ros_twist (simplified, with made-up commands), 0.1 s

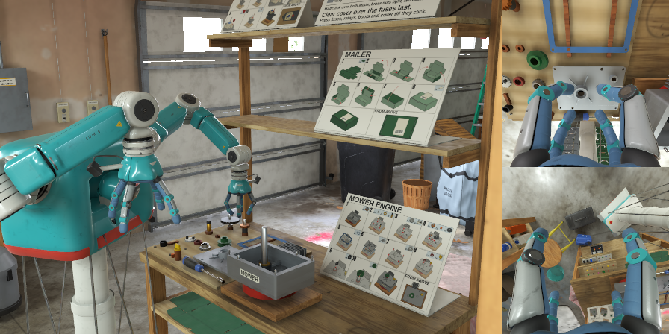R 388 -326 444, 0 1 -100, 0 100 1, 126, tips 0 -73 123, 72 0 123, 0 72 123, -72 0 123. L 287 518 191, 0 0 -100, 97 24 0, 47, tips 0 31 123, 30 0 123, 0 -30 123, -30 0 123. Base. Camera 906 -1187 751, -31 93 -21, 95 32 -2

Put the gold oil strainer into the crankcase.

right_twist: {linear: {x: 0.000, y: 0.000, z: 0.000}, angular: {x: 0.00, y: 0.00, z: 0.00}}
right_gripper: {position: 0.126}
right_thumb: {thumb_x: 0.000, thumb_y: 0.000, thumb_z: 0.000}
right_index: {index_x: 0.000, index_y: 0.000, index_z: 0.000}
right_middle: {middle_x: 0.000, middle_y: 0.000, middle_z: 0.000}
right_ring: {ring_x: 0.000, ring_y: 0.000, ring_z: 0.000}
left_twist: {linear: {x: -0.175, y: 0.185, z: -0.067}, angular: {x: 0.00, y: 0.00, z: 0.00}}
left_gripper: {position: 0.048}
left_thumb: {thumb_x: 0.000, thumb_y: 0.000, thumb_z: 0.000}
left_index: {index_x: 0.000, index_y: 0.000, index_z: 0.000}
left_middle: {middle_x: 0.000, middle_y: 0.000, middle_z: 0.000}
left_ring: {ring_x: 0.000, ring_y: 0.000, ring_z: 0.000}
cmd_vel: {linear: {x: 0.000, y: 0.000}, angular: {z: 0.00}}
